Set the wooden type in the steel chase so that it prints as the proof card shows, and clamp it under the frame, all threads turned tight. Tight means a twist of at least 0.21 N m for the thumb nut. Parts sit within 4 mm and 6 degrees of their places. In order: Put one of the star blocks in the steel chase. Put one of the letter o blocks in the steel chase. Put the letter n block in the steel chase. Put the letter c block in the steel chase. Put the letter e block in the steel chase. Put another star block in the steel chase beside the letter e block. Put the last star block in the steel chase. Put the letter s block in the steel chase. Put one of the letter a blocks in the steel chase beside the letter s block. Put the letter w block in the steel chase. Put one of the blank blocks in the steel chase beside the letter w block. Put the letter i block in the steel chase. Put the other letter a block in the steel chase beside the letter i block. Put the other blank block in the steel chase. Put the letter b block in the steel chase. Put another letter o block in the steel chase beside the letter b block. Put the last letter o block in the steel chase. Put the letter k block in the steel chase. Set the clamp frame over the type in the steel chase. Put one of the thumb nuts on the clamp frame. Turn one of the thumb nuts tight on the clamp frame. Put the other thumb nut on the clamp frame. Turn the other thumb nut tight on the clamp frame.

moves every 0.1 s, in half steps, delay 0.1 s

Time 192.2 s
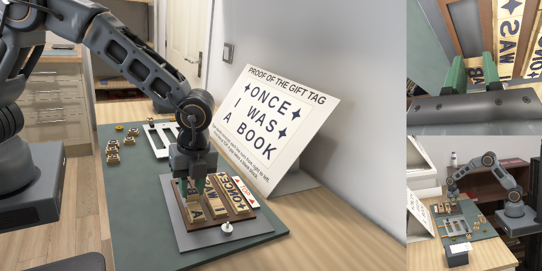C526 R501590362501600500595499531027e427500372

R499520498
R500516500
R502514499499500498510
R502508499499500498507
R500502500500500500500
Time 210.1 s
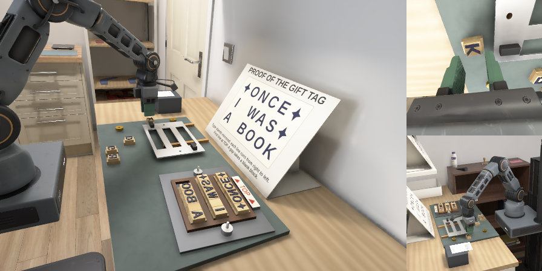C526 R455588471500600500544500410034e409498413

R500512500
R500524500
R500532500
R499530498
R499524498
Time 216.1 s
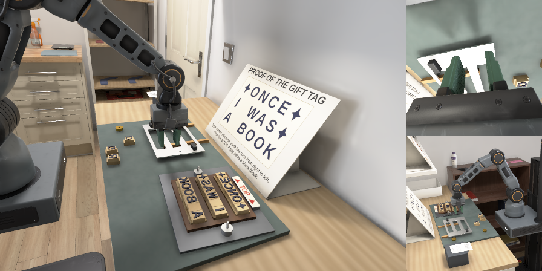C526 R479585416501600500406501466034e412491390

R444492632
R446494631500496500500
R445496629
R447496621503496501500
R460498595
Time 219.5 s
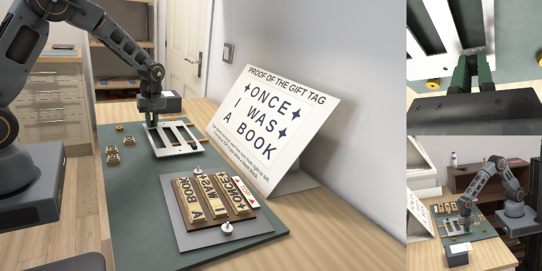C526 R461593459500600501407500462014e411497409

R500454500
R502456499
R502466499
R502478499
R500488500
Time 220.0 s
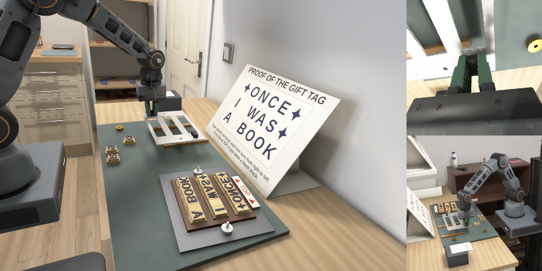C526 R461584459500600501407500462014e409495406

hold
hold
hold
R507498484
R516498468
R527498443
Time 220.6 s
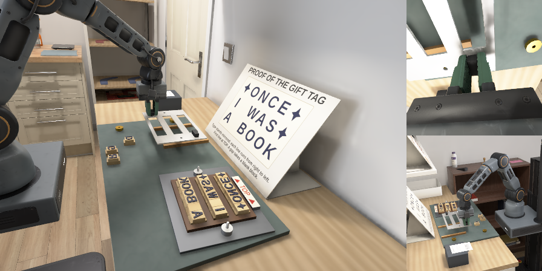C526 R462583456500600501407500462014e408494404

R534498427496502498500
R539496415496504498500
R539498412
R541498411498504497500
R540498414
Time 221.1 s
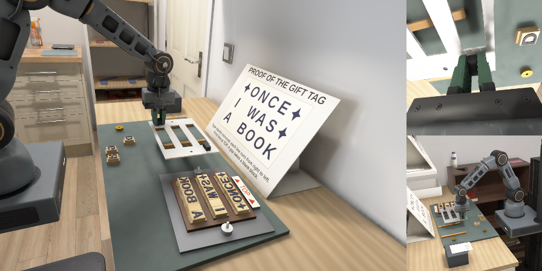C526 R471583436500600500407500464014e409492397

R540498414497502499500
R539498412497502499500
R541498411496504498500
R541496411
R540498414
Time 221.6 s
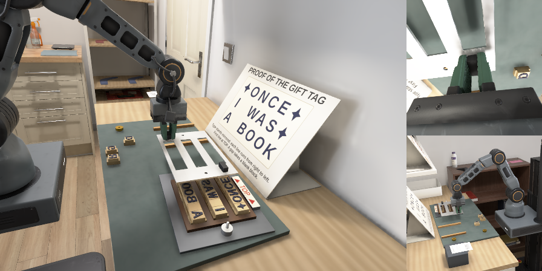C526 R483583410500600499406500467014e413492389

R540498414497504499500
R540498414
R539500420498502497500
R529512439498502497500
R520522458
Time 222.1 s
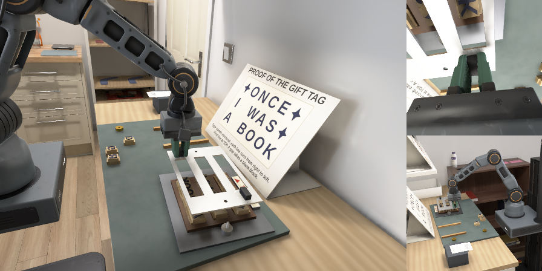C526 R493584389501600500405500469014e419494382

R510524481
R503516494
R500508500
hold
hold
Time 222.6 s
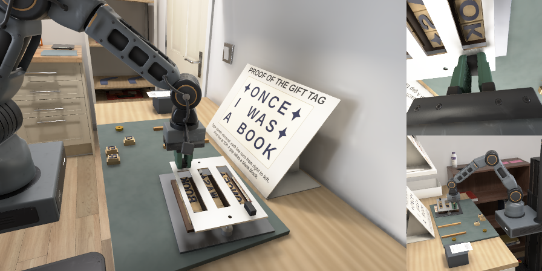C526 R495588386501600499405500469014e422496382

hold
R500504500
R500508500
R500510500
R500508500
R499506498
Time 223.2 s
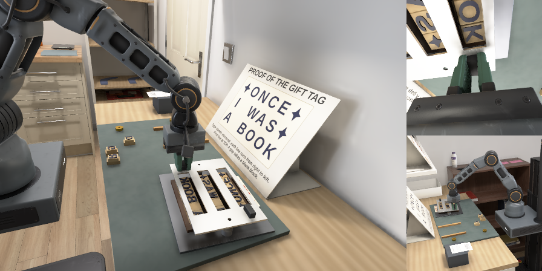C526 R495590386501600499405500469014e423496382

R499506498
R500508500
R501508502
R500508500
R500508500
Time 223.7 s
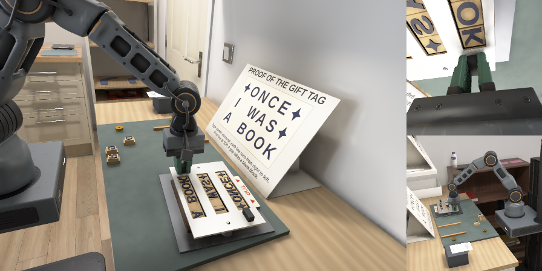C526 R494593386501600499405501469014e424497382

R500508500
R500506500
R500504500
hold
hold
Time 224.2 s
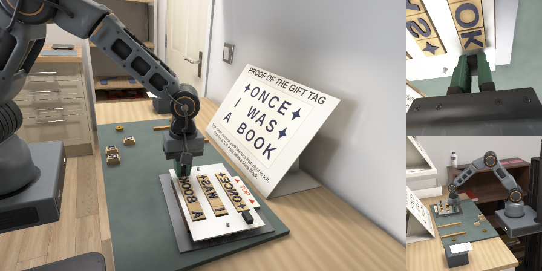C526 R494594386501600499405501469014e424497382

R502502499498500501512
hold
hold
hold
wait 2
R500488500
